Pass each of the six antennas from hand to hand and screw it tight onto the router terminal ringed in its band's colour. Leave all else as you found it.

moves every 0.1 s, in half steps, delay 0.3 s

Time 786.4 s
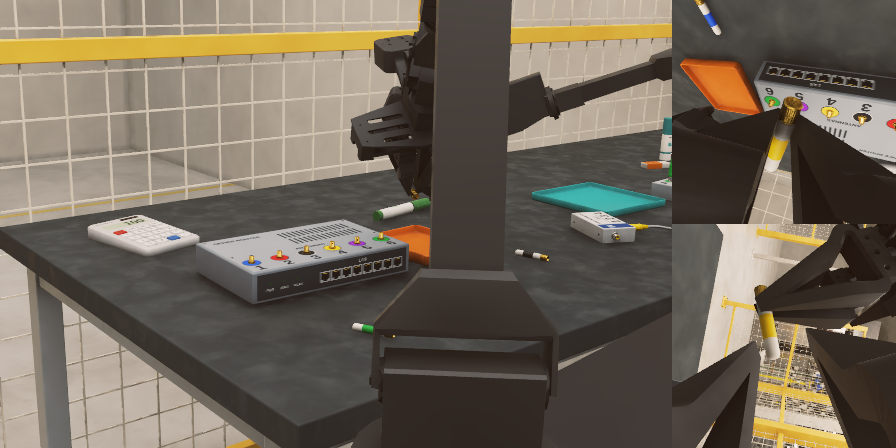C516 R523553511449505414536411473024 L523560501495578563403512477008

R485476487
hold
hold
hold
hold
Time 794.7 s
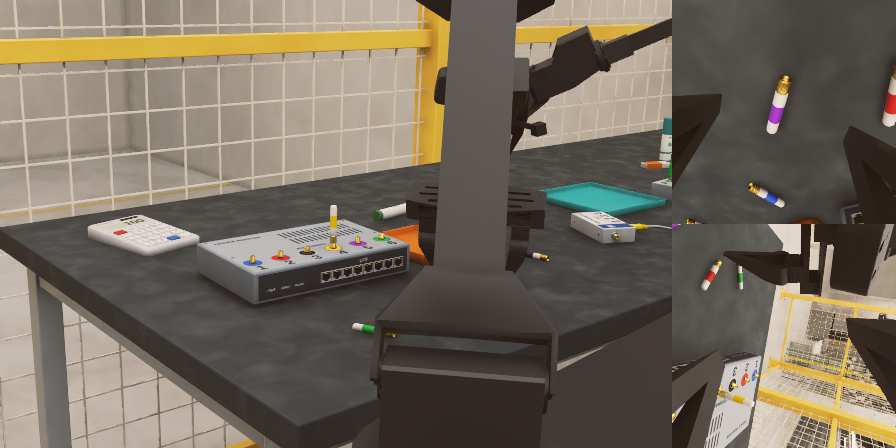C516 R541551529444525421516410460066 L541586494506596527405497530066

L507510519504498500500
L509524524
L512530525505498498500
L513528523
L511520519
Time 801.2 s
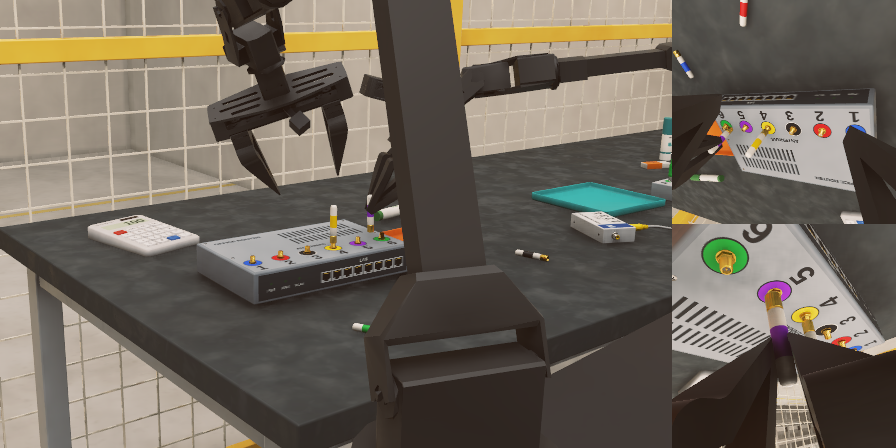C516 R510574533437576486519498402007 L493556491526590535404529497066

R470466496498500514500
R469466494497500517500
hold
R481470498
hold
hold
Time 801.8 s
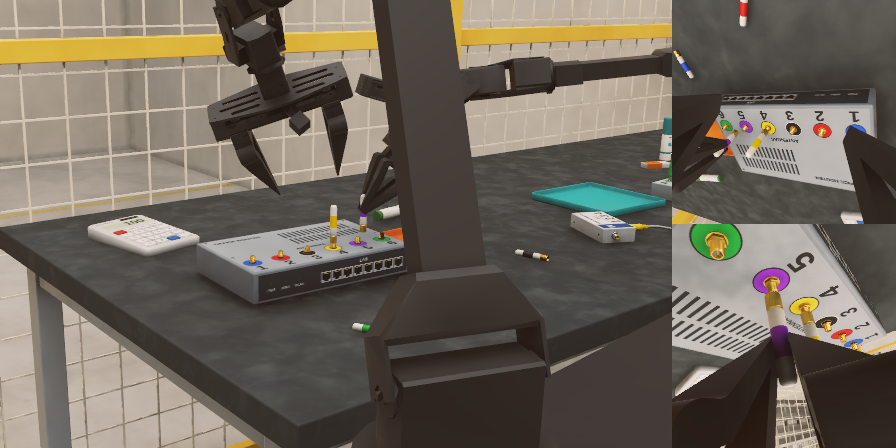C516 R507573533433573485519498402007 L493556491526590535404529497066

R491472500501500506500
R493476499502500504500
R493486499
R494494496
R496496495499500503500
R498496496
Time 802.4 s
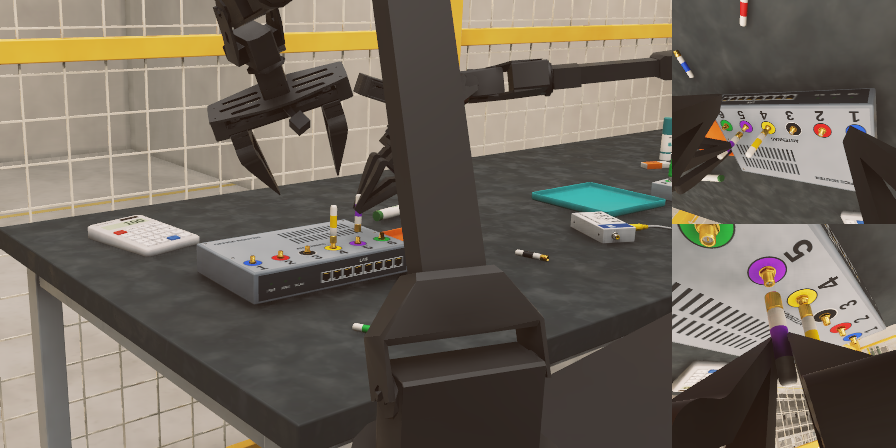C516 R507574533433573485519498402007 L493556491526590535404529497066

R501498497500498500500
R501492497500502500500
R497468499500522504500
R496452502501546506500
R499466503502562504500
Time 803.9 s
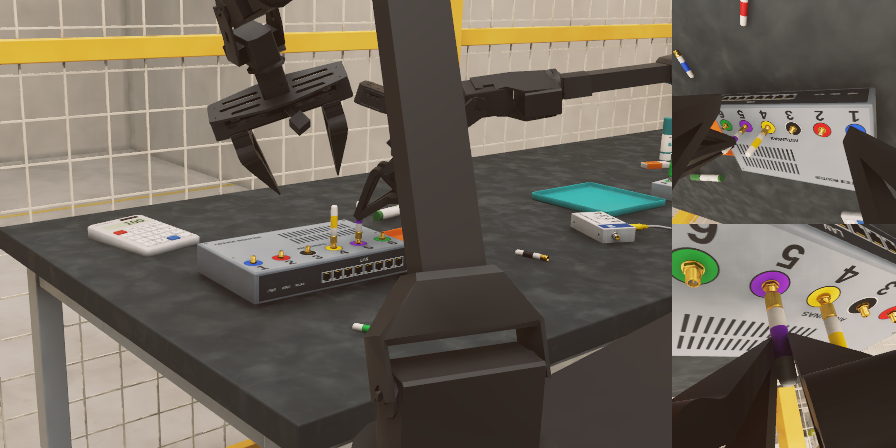C516 R507576533435574513478497403007 L493556491526590535404529497066

R495446502501500511517
R495450502500500509500
hold
hold
R495444504 L504484509504502498500
R503424501501500511500 L520486519507508492500
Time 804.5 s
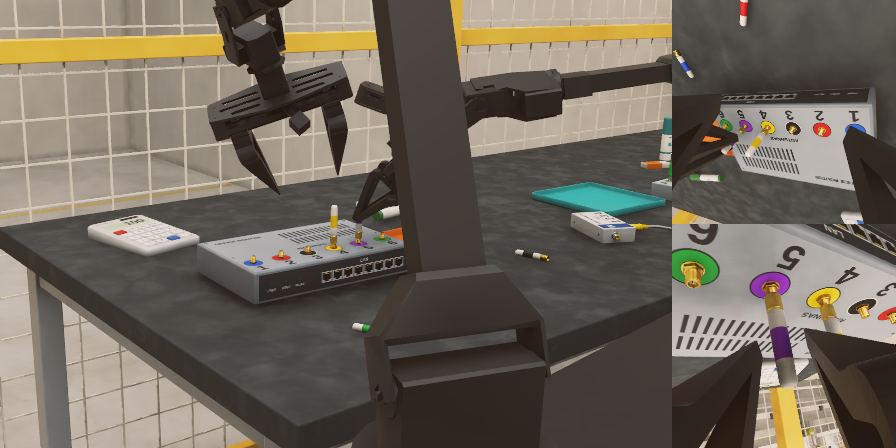C516 R507577533434574513478497402024 L493556491526590535404529497066

R516402501501502511540 L544486533511518486500
R547396511497506503540 L581486551519532474500
R577406524492514497521 L615484568525542464500
R608444543489520485500 L637480578532550455500
R627478561486526480500 L649476579537552450500
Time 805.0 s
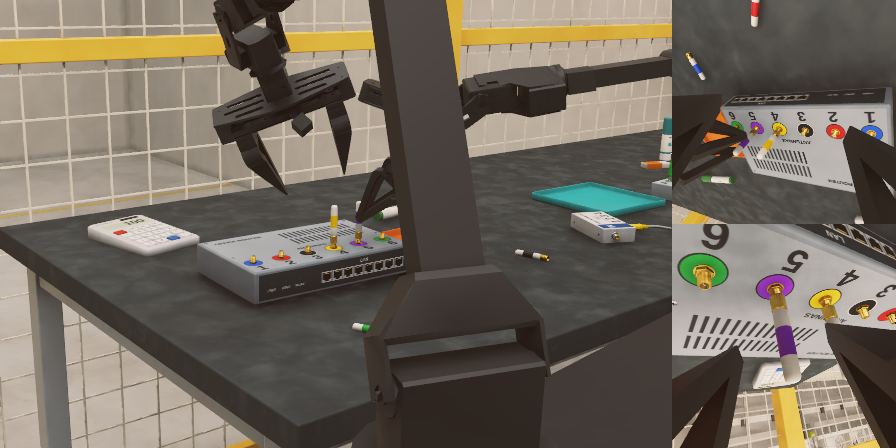C516 R512572534436576513476497403066 L499557495538585535408538509066

R638498566485530476500 L651468574544552447500
R646506563485530476500 L647462567547548445500
R650506550485530476500 L627458556546540451500
R653506540487528477500 L599460543538530458500
R652508529488528479500 L561464527527518472500
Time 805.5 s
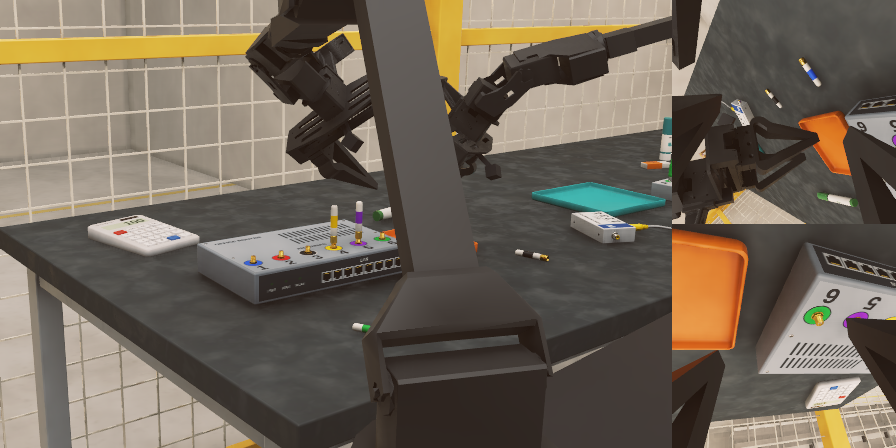C516 R536576543453587515460494409066 L525556508572560533432556547066

R650508524488526479500
R628504516490524483500 L509472509
R602498511492518488500
R562488505496512495500
R529482502
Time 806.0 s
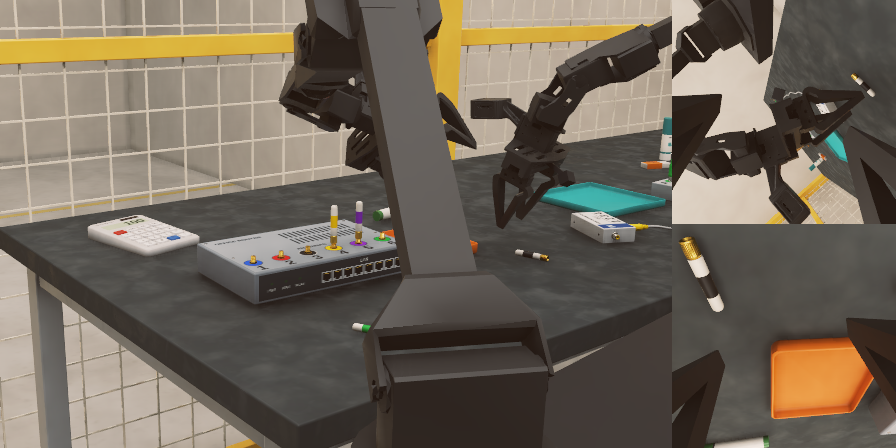C516 R569584550475596514441496419066 L538554513586541530450558564066

hold
hold
R496496506502502504460
R493518510501500502500
R493536514503500501500
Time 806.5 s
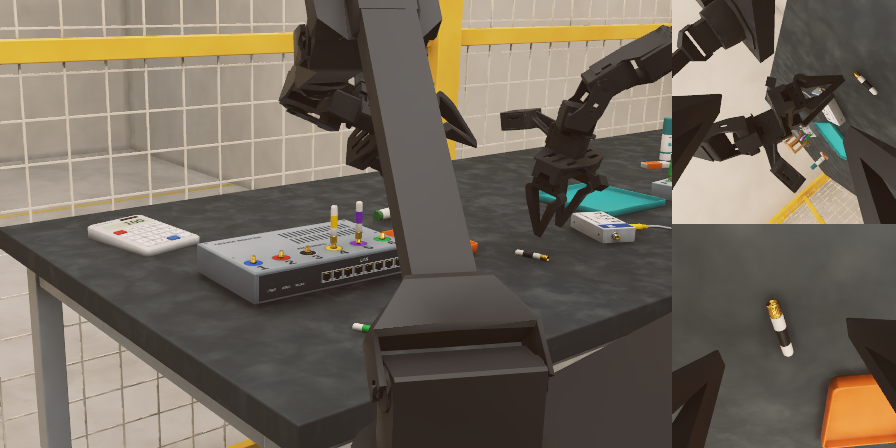C516 R575585550479597513438497421066 L538554513586541530450558564066

R494548516
R493542514
R492534510501502502500
R494524507
R495514504
R497506503
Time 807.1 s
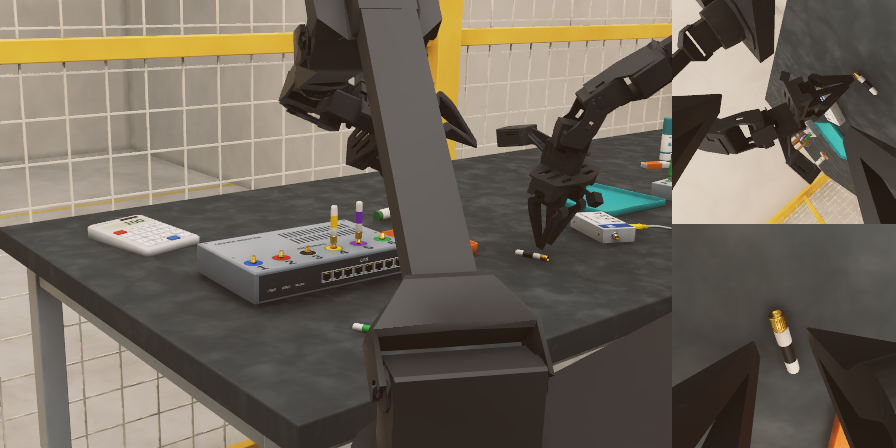C516 R574594552479597514438498421026 L538554513586541530450558564066

hold
hold
R499496503501500502474
hold
hold
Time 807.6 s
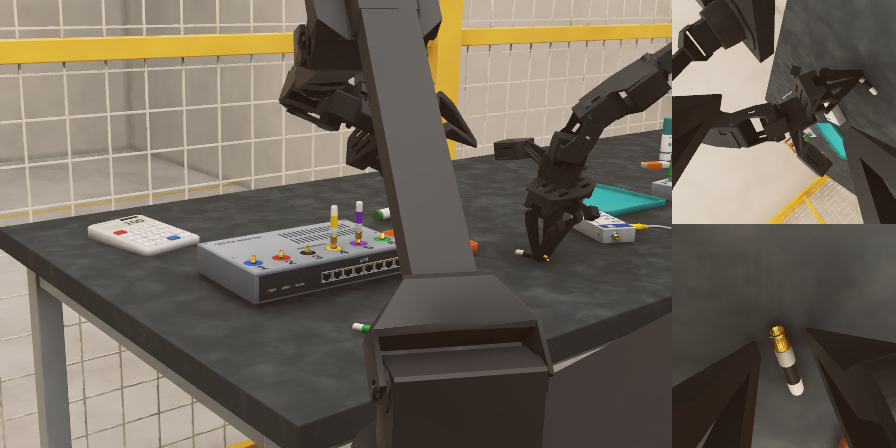C516 R574596552479597514438498422026 L538554513586541530450558564066

hold
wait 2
R491460500500500504500 L523492516
R486426498504500509500 L540502526504500498500
R485394496517498512500 L544502524
R475370489534494522500 L536492516
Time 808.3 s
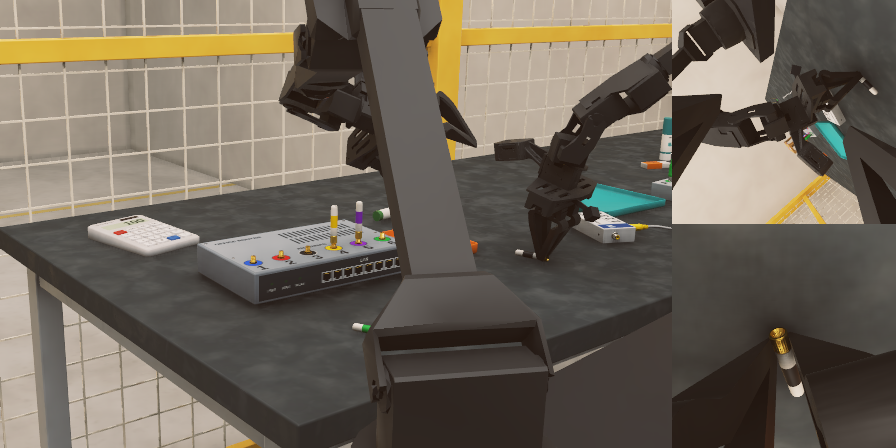C516 R574596552480597514438498421008 L538554513586541530450558564066

R452368472555482534500
R430374448566472549500
R417384419564460559500
R415390396551450563500
R426398378536446558500
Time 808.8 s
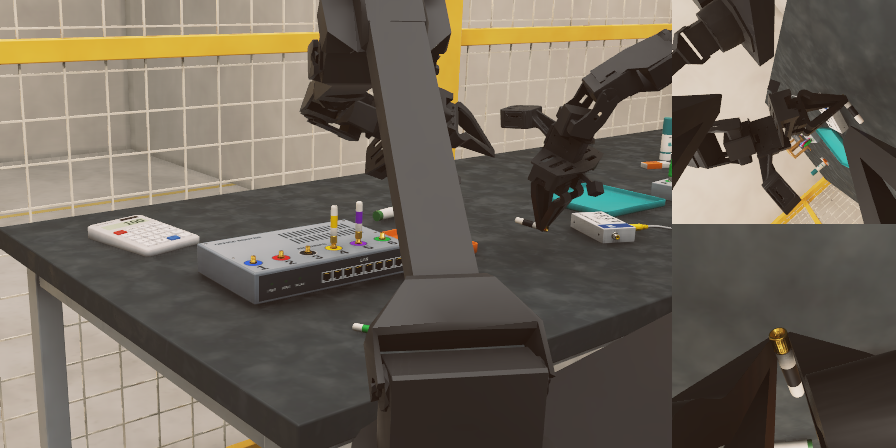C516 R570579549468588535440510421008 L544557516586541529451559564066

R443408370523446551500
R460422380515452542500
R474436400510462531500
R486450436506474522500
R492460468504486514500
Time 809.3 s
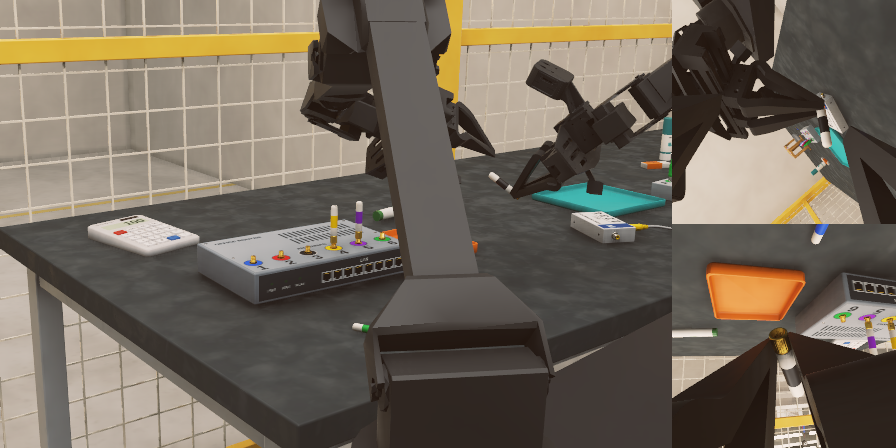C516 R557566529431561538460512409008 L544557516586541529451559564066

hold
hold
L511482510505498498460
L526486514505498498460
L545492517505500498460
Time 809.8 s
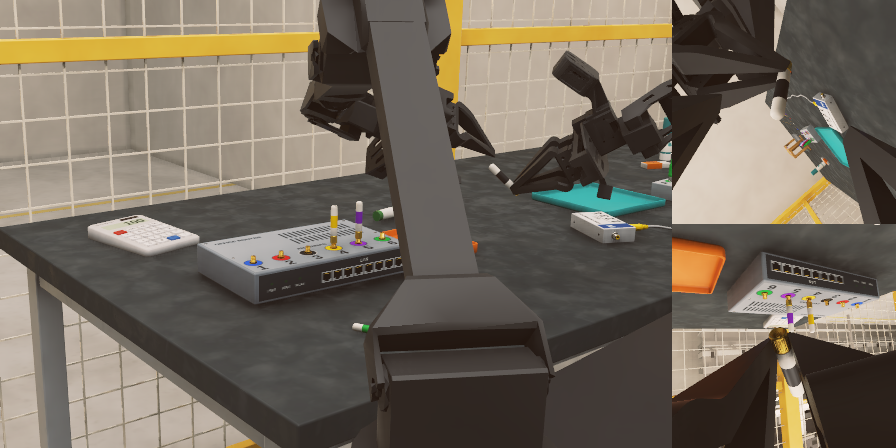C516 R555563518421554530472513405008 L544557516586541529451559564066

L558496517505500498500
L554494517
L540490515505500498476
L519484513
hold
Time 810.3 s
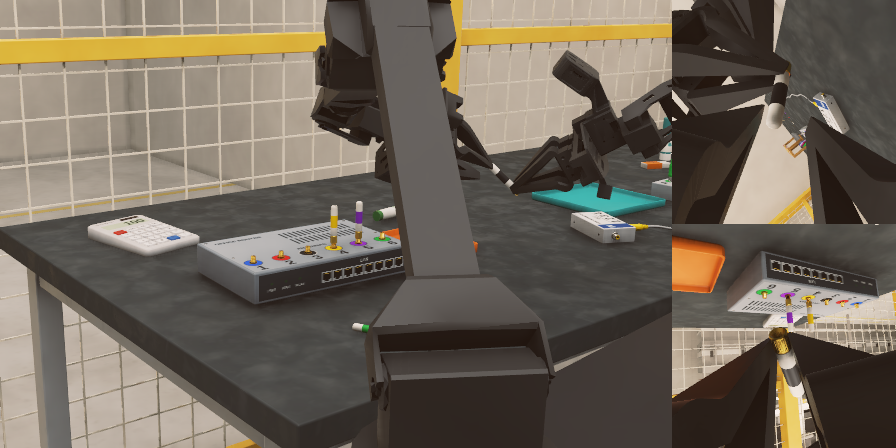C516 R555563518421554530473513405008 L551560518587540529451559564024

hold
hold
hold
R496482500500500504500
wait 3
R495482498500500504532
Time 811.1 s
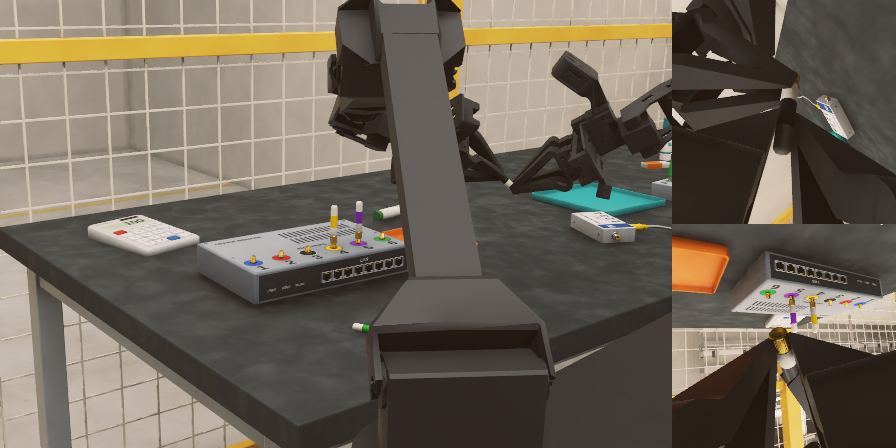C516 R555563519421554531472513405008 L552560519587540530451559564008

hold
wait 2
R501476497
R515464493499500507500
R523452503498506505526 L497472503
R517448532494524501500 L485454496506500499500
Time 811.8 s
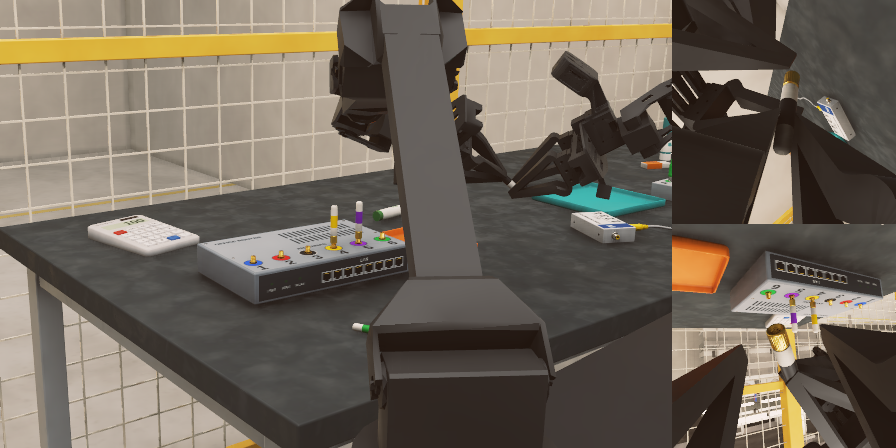C516 R555563519422554531472513405040 L553560518587540530451559564008

R500454566487544495500 L464454488500494509500
R480466600477560488500 L434478486478482530500
R466480617463570482500 L408498487462464551500
R464504618447570471500 L388514492455448565500
R460512604430564468500 L374516494459438574500
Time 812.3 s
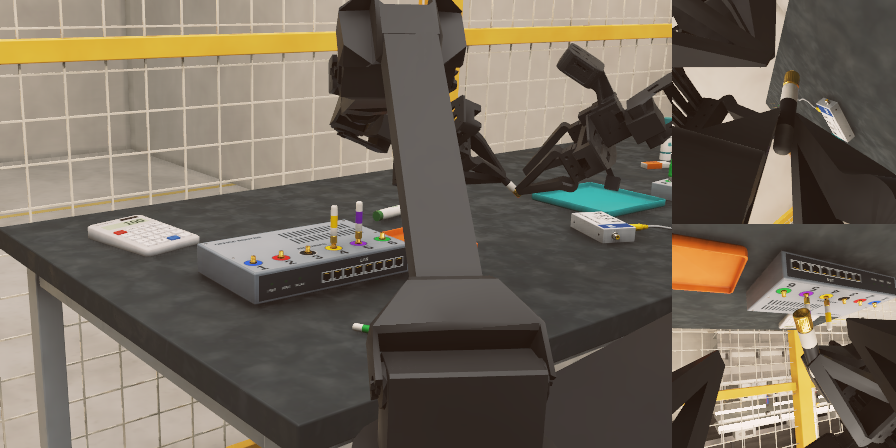C516 R557559527431559541456511411066 L550562517584546529447561559008

R451512575412550470500 L359500499471430575500
R442502546407534479500 L349474506484426576500
R443486520415518493500 L345446512500424572500
R450474501435506501500 L347422517514426568500
R465470492 L354402523526428565500
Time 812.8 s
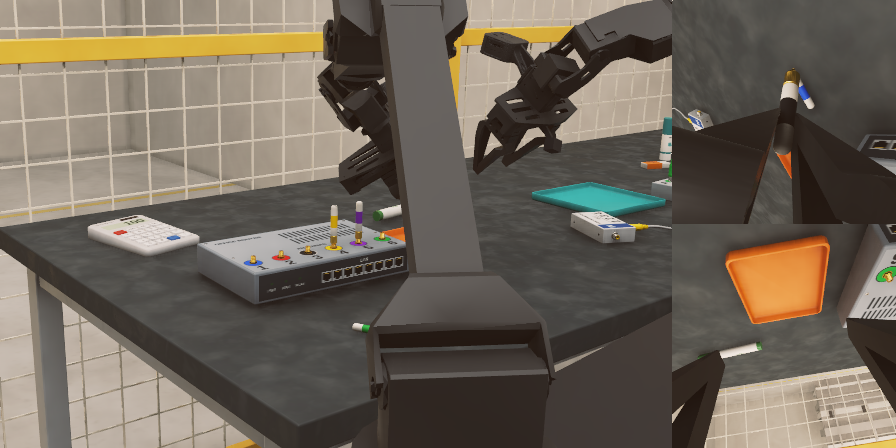C516 R551563546463587534427495432066 L527572515544584532410543511008

L373412525530440557500
L410462528526458543500
L446508527519478527500
L475530522
L494538516503500507500
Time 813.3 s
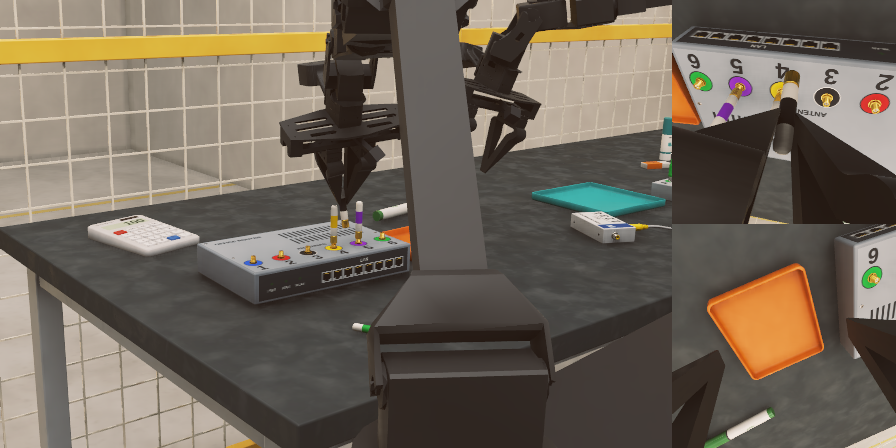C516 R544563547467594504423475441066 L498566517485589543408503461008

L501520511
hold
hold
hold
L501482511
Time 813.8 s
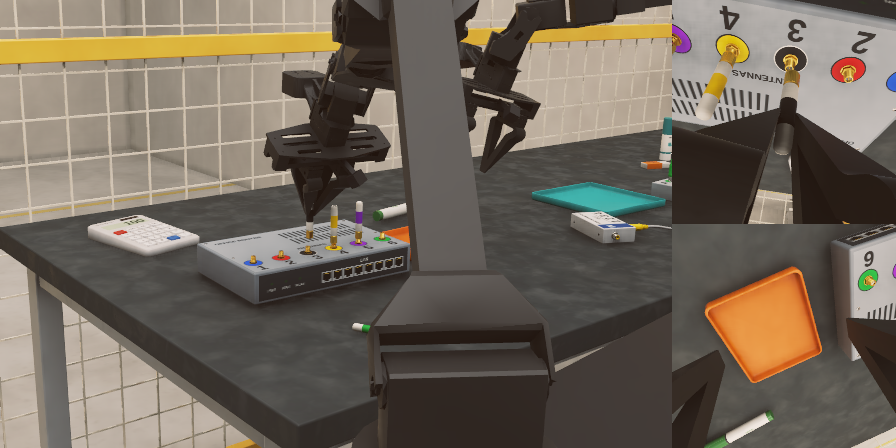C516 R544563547467594503423475441066 L493573520475586545411497455008

L499480516505500502500
L496478520
L496478520506500504500
hold
hold
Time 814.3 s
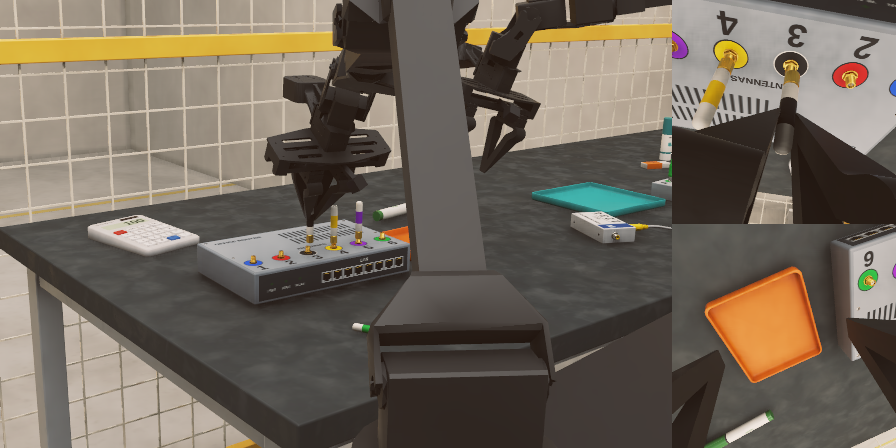C516 R544563547467594503423475441066 L493573521474586545411497455008

L501478511
hold
hold
L502480510
L502484510
L503494507504500500500
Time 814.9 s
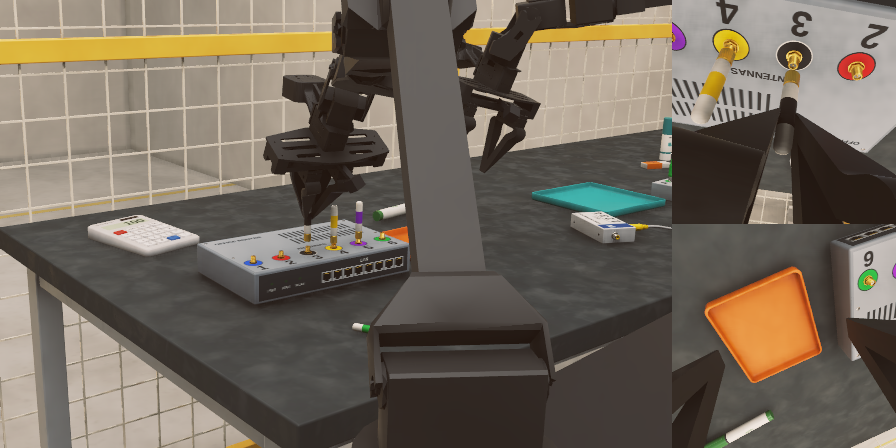C516 R544563547467594503423475441066 L492574522473585545411496455008

L503502503502500499500
L503504501
L503502497500504500500
L503480501504526500500
L502460504505552502500
L500456504505572502500
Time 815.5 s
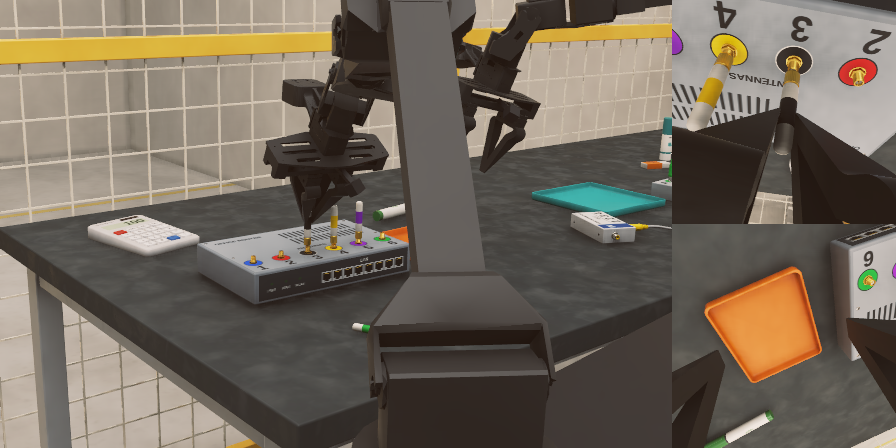C516 R544563547467594503423475441066 L492576522474585545411496455008

L499458503507576501500
L499470503504576500500
L499482503504570498500
L497486503503550497500
L497480508
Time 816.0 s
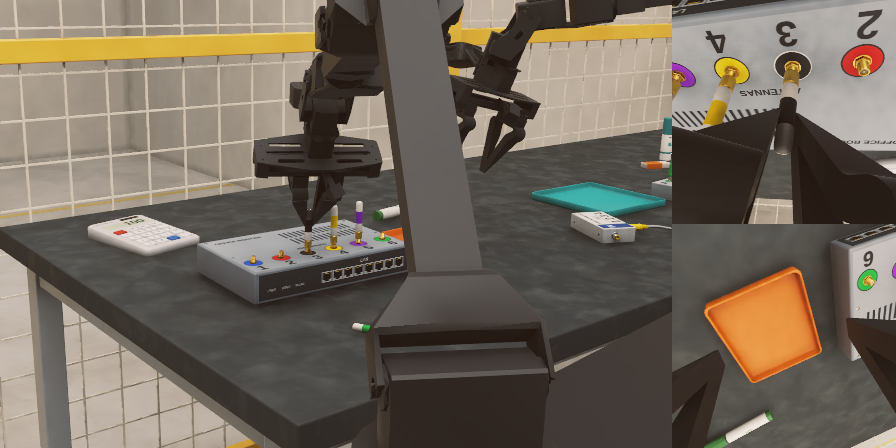C516 R544563547467594503423475441066 L493576522492586551400494495008

L495456513508508498500
L491430519516500501500
L492424521
hold
hold
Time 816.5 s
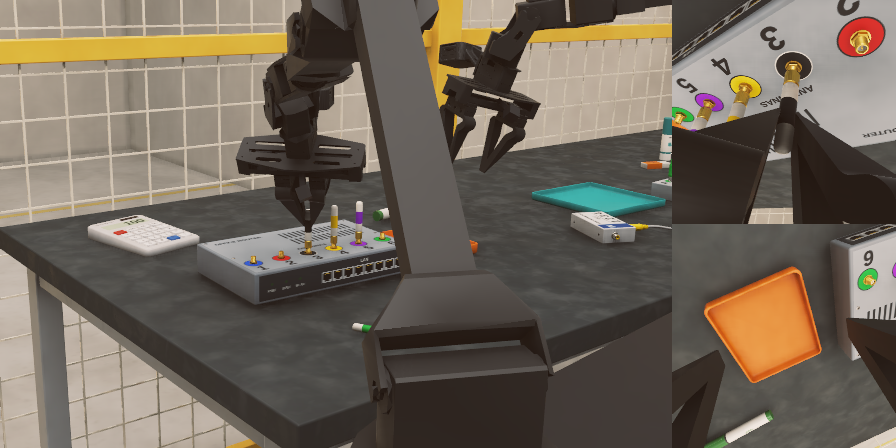C516 R544563547467594503423475441066 L493576522508586550403495523008

R480486481496504506500 L494442516514500502500
R468494460494510507500 L499456512509500500517
R449510422490518507500 L498460510
R437522390486522508500 L500456509
R431530369482524508500 L496440502
R434532361482524508500 L497420488506500499540
R441536358482526508500 L500410456496504491540
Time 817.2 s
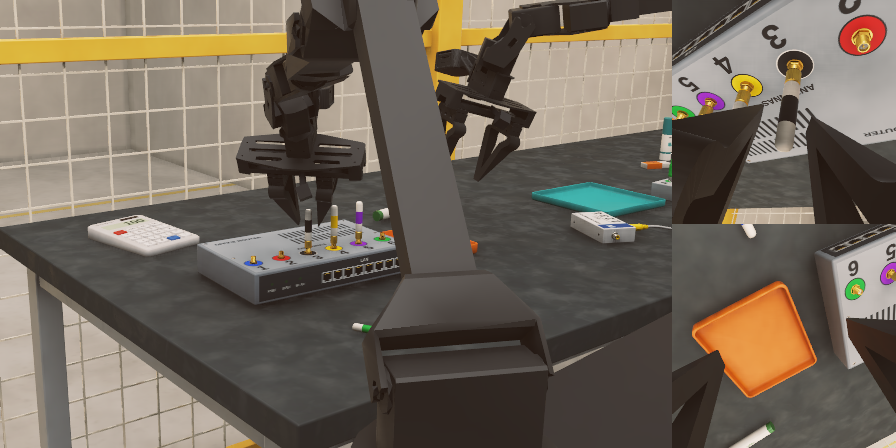C516 R538568536466594501417471453066 L493576522508586550403496523025

R449538356481526507500 L504410423482508480511
R457538353481526507500 L514432392465514463500
R465536356481524507500 L527452371454520448500
R473528378483520506500 L541450360454528438500
R479518406487516506500 L549438361458532433500
